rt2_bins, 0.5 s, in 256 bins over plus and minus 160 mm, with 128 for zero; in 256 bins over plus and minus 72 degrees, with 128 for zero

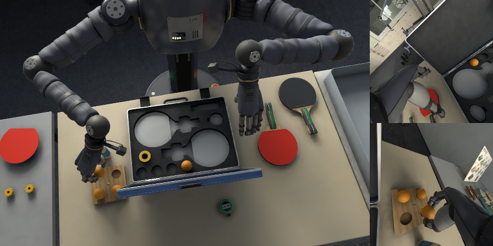R 547 -367 71, 0 0 -100, 77 -64 0, 34, tips 15 20 124, 24 70 126, 6 70 125, -10 40 62, -22 39 56. L 460 139 233, 0 0 -100, -100 0 0, 96, tips 15 12 123, 21 -106 124, 4 -106 125, -13 -107 122, -28 -104 102. Base. Camera 842 -66 1138, -39 2 -92, 11 99 -2

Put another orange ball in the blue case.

0 104 231 142 126 124 179 206 128 129 128 128 128 128 128 128 128 128 129 127 128 128 128 128 128 128 128 128 128 0 128 128 128 128 128 128 128 128 128 128 128 128 128 128 128 128 128 128
